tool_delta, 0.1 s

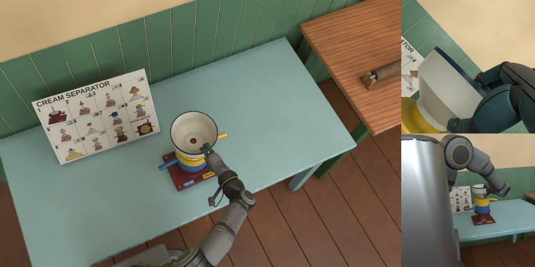R 81 1262 504, -33 70 63, -33 -71 62, 27, tips 13 20 104, 18 59 105, 3 59 105. Base. Camera 2266, 5 91 42, 100 -5 0

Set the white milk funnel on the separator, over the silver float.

R500521479500500500499t500499500i500500500m500500500 B500500500
